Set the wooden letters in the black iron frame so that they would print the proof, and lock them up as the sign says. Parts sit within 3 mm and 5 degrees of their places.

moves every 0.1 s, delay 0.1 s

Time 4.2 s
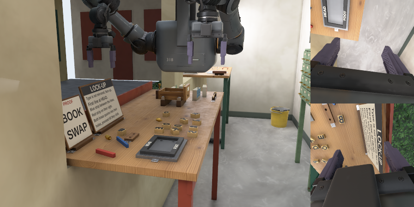C512 R443529567500600500404500529094e423447639 L543520488500600500596500471094e574460558

hold
R500499500 L500499500
R500495500e500495500 L500495500e500495500
R500490500e500490500 L500490500e501490500
R500486499e500485500 L500486500e501485499
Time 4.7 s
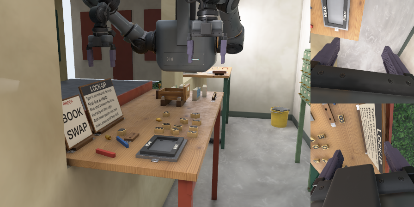C512 R443527568500600500404500529094e423446639 L543519489500600500596500471094e573460558

R500483500e500482500 L500483500e500482500
R500478500e500480500 L500478500e498480501
R500474500e501478501 L500475500e497479501
R500474500e502477501 L500474500e499478501
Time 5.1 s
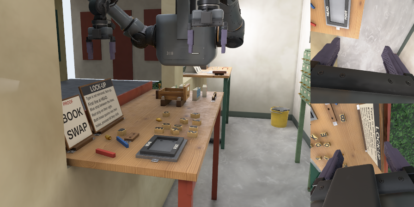C512 R443519567500600500404500529094e424439639 L543510489500600500596500471094e573452558

R500478500e501478500 L500478499e500478500
R500479500e500478500 L500479499e500478500
R500479500e500479500 L500479500e500479500
R500479500e500479500 L500478500e500478500
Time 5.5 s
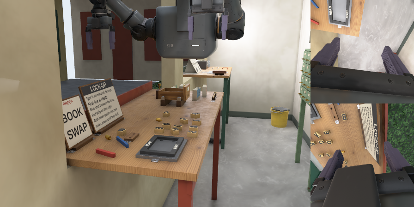C512 R443508567500600500404500529094e424428640 L543499489500600500596500471094e573442558

R500478500e501478500 L500477500e500478500
R500477500e501478500 L500477499e500478500
R500477500e500478500 L500478499e500478500
R500478500e500478500 L500478500e501478500
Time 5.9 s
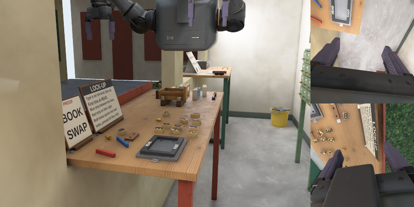C512 R443498567500600500404500529094e424418640 L543489488500600499596500471094e573432558

R500479500e500478500 L500478500e501478500
R500479500e500478500 L500478500e500478500
R500477500e501478500 L500478500e500478500
R500478500e500478500 L500478500e500478500
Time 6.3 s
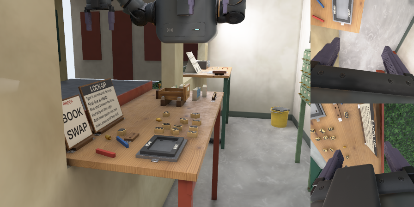C512 R443488567500600500404500529094e424408640 L543479489500600500596500471094e573422558

R500478500e500478500 L499478500e500478500
R500479500e500479500 L500479499e500478500
R500478500e500478500 L500478499e501478500
R500478500e501478500 L500477500e500478500
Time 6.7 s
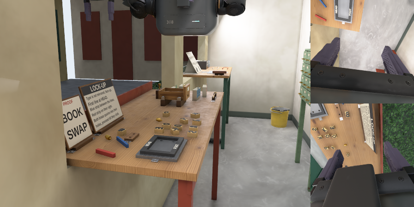C512 R443478567500600500404500529094e424398639 L543470488500600500596500471094e573412558

R500478500e501478500 L500477500e500478500
R500479500e500479500 L500480500e501478500
R500483500e499481499 L500484500e502480499
R500488500e498485499 L500488500e502484499
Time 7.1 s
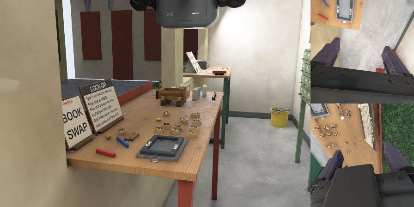C512 R443469567500600500404500529094e424389639 L543460488500600500596500471094e573402558

R500493500e499492500 L500493500e501491499
hold
hold
hold
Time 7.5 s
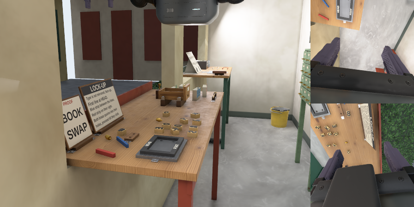C512 R443466567500600500404500529094e423385639 L543458488500600500596500471094e574398558

hold
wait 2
L500502500500501500500
L501507501501502500500
L502515502503504499500
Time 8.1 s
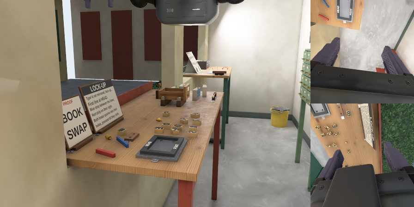C512 R443466567500600500404500529094e423385639 L543459488500600500595500470094e574398558

L503523503504506499500
L504531505505509499500
L505538506507511500500
L505544509508513500500e508520488
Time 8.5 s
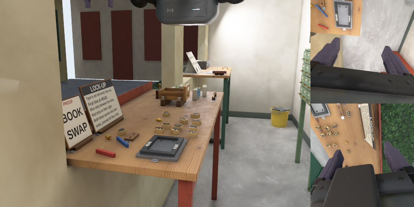C512 R443466567500600500404500529094e423385639 L545470490502600507592501460094e576401555

L506550512508515500500e511524486
L507555515509516501500e514526486
L507559520510518503500e515528486
L506562524510520504500e517533486
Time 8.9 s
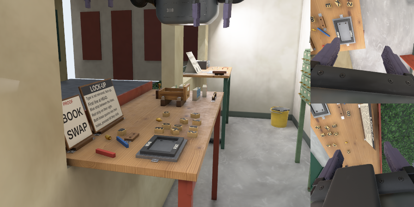C512 R443466567500600500404500529094e423384639 L548494496504598520580509440094e580412549

L507564529510522505500e518536487
L507565533510522507500e520538489
L506565537510523509500e522541491
L505563541510523511500e524542493
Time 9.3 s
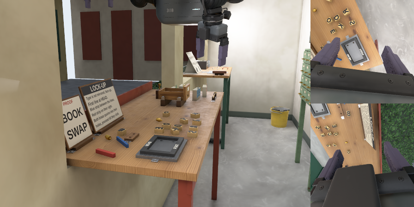C512 R443466567500600500404500529094e423385639 L551523510505594534554526420094e588427543

L505561545509523513500e527543497
L505557548507523514500e530544500
L505553548506522516500e532546504
L505550549505522517500e532547508
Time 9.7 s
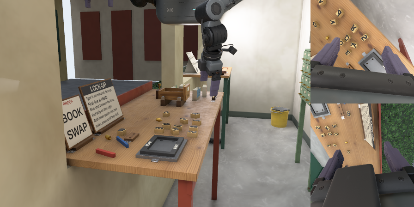C512 R443466567500600500404500529094e423384639 L553549530501589545515544412094e599447541

L506545549503521517500e533544512
L506539547501519518500e536541516
L507535545499518518500e538539520
L509530542497517518500e539536524
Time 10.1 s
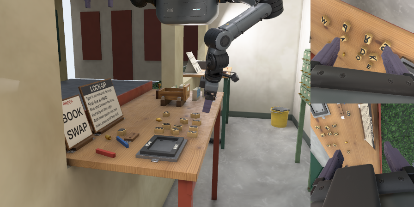C512 R443466567500600500404500529094e423384639 L556568551492586550475547415094e614467546

L510526538496516517500e538532527
L513522533494514515500e537527529
L515519530492514513500e537523531
L519515526491514511500e537518532
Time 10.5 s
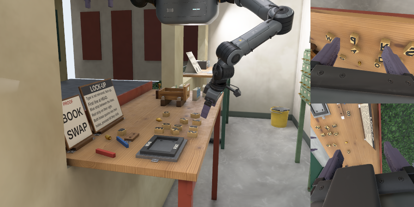C512 R443466567500600500404500529094e423384639 L562579568483587546446531422094e631481557

L522512521490513510500e536513533
L525509517489512508500e535508533
L527507515488512505500e533504532
L528504513488513503500e530501530
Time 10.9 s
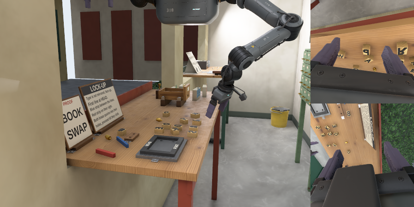C512 R443466567500600500404500529094e423384639 L572584576479591536428510432094e647487571

L529501510488513502500e528497528
L530499507488513500500e526494526
L530498506489513499500e523492524
L529496505490512498500e521490522
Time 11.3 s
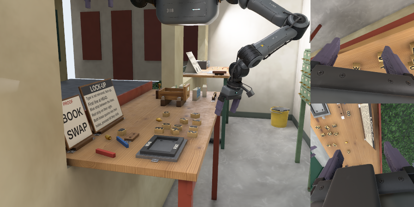C512 R443466567500600500404500529094e423385639 L585585580483596523415497447094e659486584

L529495503490512497500e518488519
L526494502491512496500e516488516
L524493502492511496500e513488513
L521492501493510496500e512488511
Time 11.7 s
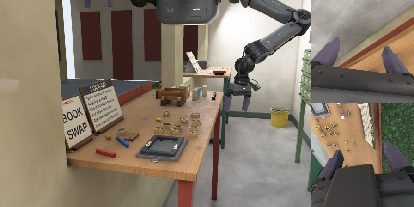C512 R443466567500600500404500529094e423384639 L598582581490599511407495465094e668481592

L519492501494509496500e509490510
L516493500495508496500e508491508
L514494500496507497500e505492506
L510495500497506497500
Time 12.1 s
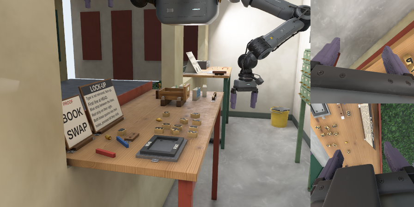C512 R443466567500600500404500529094e423384639 L606579581497600503402498478094e673476597

L507497501498504498500
L504497500499502499500
hold
hold
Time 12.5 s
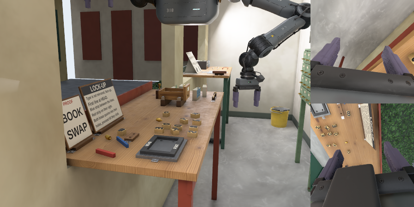C512 R443466567500600500404500529094e423384639 L609577581500600500401500484094e674474597

hold
B500500498
B499502494
B498504488
L501500500 B498505481
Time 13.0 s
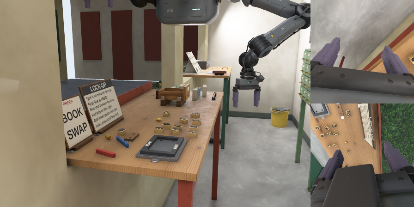C512 R443466568500600500405500530094e424384640 L608577581500600500401500484094e674474596

B497507473
B497509467
B496511461
B495512456
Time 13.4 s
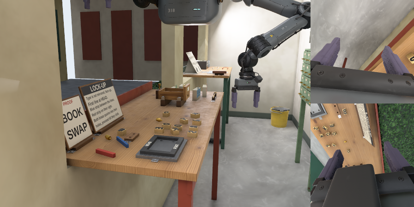C512 R440466577500600500407500537094e426384650 L606577577500600500400500492094e673474587

B494514450
B494515445
B494517440
B494518435
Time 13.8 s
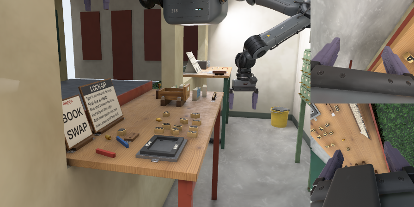C512 R436466594500600500414500551094e434384669 L600577569500600500400500507094e668474569

B493519432
B493520429
B492521425
B492521422
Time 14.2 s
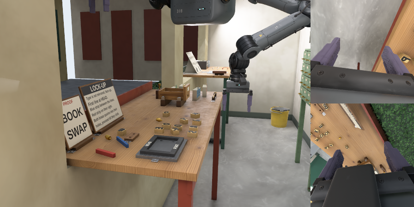C512 R435466619500600500426500568094e448385692 L590577559500600500404500528094e656474545

B492522420
B492523419
B492523418
B492523417
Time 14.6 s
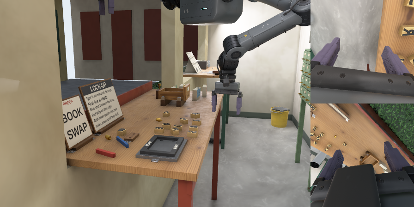C512 R440466647500600500445500584094e471385715 L576577551500600500414500551094e637474521

B492523418
B492523419
B492522420
B493522421
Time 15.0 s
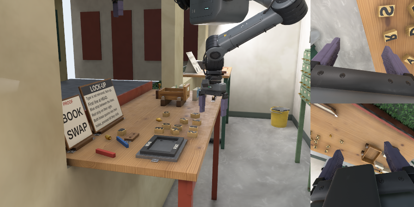C512 R453466674500600500468500595094e500385731 L560577547500600500429500571094e611474502

L500500500 B493521423
B493521426
B493520430
B493518433
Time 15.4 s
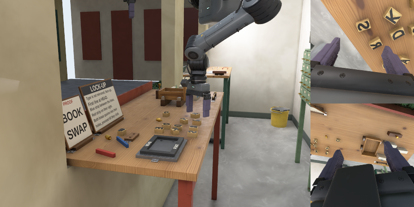C512 R470466695500600500492500600094e530385740 L544577546500600500448500586094e583473491

B493517437
B494516442
B495515448
B495513453
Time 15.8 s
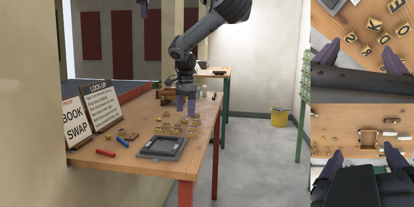C512 R489466709500600500512500599094e556385742 L532577549501600500466500594094e559474487

B495511458
B496509464
B497508471
B497507477
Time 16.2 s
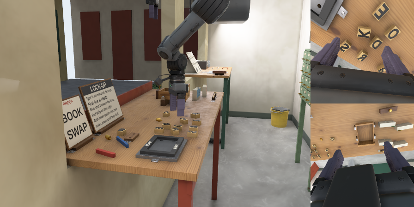C512 R502466717500600500525500597094e573385740 L524577552500600500479500598094e543473487

B498505484
B499502490
hold
hold
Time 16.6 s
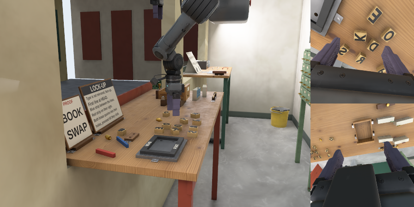C512 R508466719500600500530500595094e580384738 L520577553500600500484500599094e536473488

hold
hold
L500502500500500500460
L502512498500497500460
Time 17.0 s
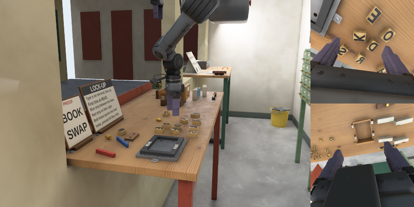C512 R508466719500600500530500595094e580384739 L520577554500600500484500599094e536473488

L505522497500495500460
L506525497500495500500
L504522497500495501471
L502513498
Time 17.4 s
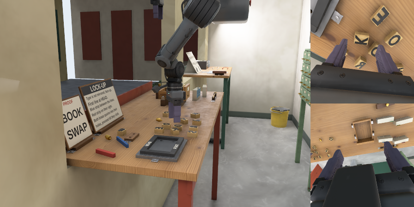C512 R508466719500600500530500595094e580384739 L522586553500600500478500597057e538477489

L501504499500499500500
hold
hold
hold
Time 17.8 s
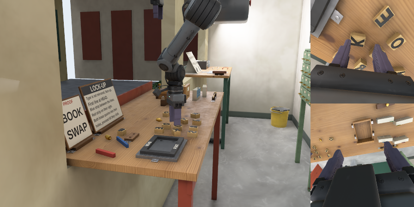C512 R508466719500600500530500595094e580384738 L523589552500600500476500597049e539478489

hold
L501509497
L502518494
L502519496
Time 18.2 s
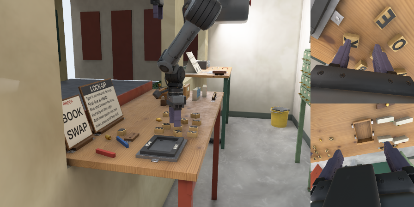C512 R508466719500600500530500595094e580384739 L523591551500600500476500597049e539478489

L501516498500499500460
L500510500500499500460
L500507500501500500460
L500507501502500500460
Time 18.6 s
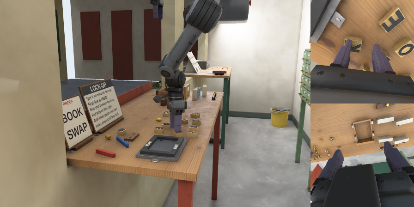C512 R508466719500600500530500595094e580384739 L523595549501600498475502597040e540481490

L499507507502500501467
hold
hold
hold
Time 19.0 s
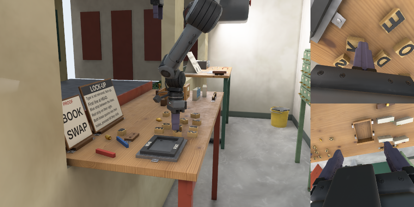C512 R508466719500600500530500595094e580384739 L523595550500600499476501597000e540481490

L501506503
L501494503
L500482502501499500500
L495475492501495500500
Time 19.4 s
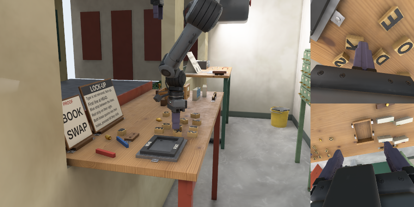C512 R508466720500600500530500595094e580385739 L524593550500600500475500597000e540480490

L491477480501490500500
L487487466500483500500
L481497454500476500500
L479501449500473500500
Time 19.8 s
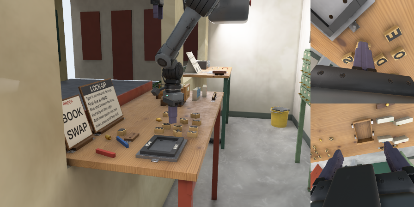C512 R508466719500600500530500595094e580384738 L518585539500600500456500590000e538468485

L478501448500473500500
L479501448500473500500
L479500448500473500500
L479500448500473500500
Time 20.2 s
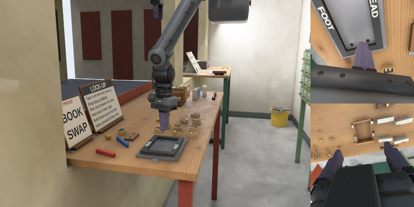C512 R508466719500600500530500595094e580384739 L508586516500600500423500564000e538457482

L480501450500474500500
L484501460500479500500
L488500472499485501500
L494500485499492501500
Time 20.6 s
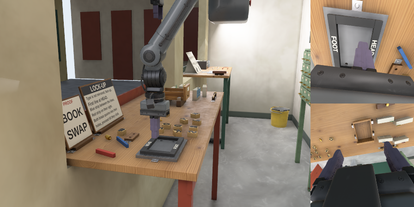C512 R508466719500600500530500595094e580384739 L500586497500600501406500533000e537453481

L498500495500498500500
L500500500
hold
hold
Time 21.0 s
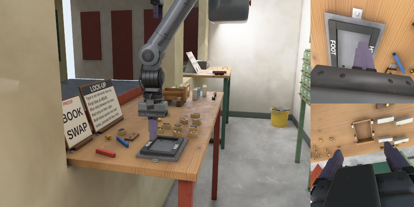C512 R508466719500600500530500595094e580384739 L499586494500600500404500529000e537453481

hold
L507501515500509500540
L515502531500518500540
L522503545500525500540
L525503553500530500540
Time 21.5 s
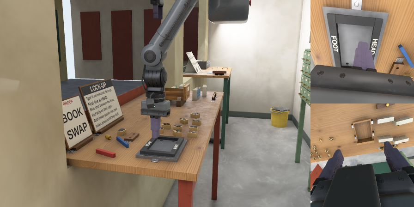C512 R508466719500600500530500595094e580384738 L502586501500600500409500541000e537453481

L527503557500532500540
L527503557500532500527
L527503556500531500500
L526503555500530500500
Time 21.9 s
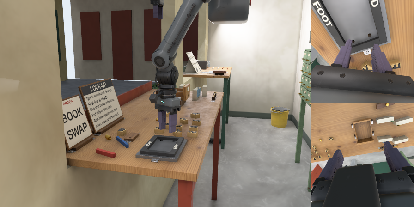C512 R508466719500600500530500595094e580384738 L514588525500600500438500579050e538460482

L522502545500526500500
L515502533500519500500
L508501517500510500500
hold
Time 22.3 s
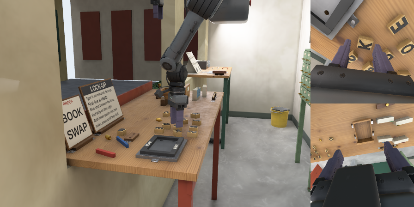C512 R508466719500600500530500595094e580384738 L524589545500600500473500596050e540472485

hold
hold
L500509499
L499518498500501499500
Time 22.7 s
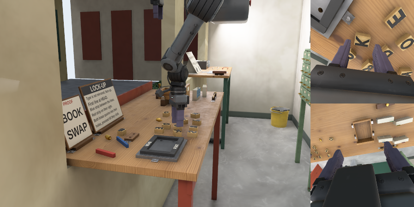C512 R508466719500600500530500595094e580384738 L525589546500600500476500597050e540473486

L499520499
L499517500500500500460
L500510500500500501460
L501503500500500500460
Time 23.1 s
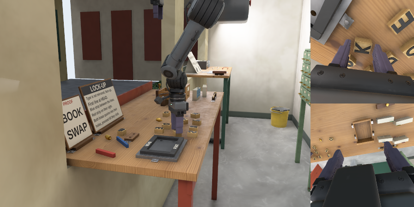C512 R508466719500600500530500595094e580384739 L524596546501600500477500597050e541478488

L500500499500500500500
hold
hold
hold
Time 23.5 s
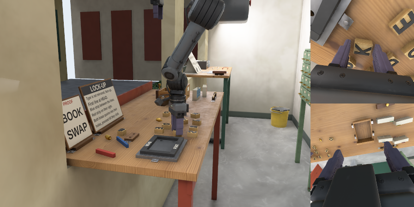C512 R508466719500600500530500595094e580384739 L525597546500600500476500597050e542478488

hold
L500500500500500500460
L500500500500500500490
L500497500500500500490
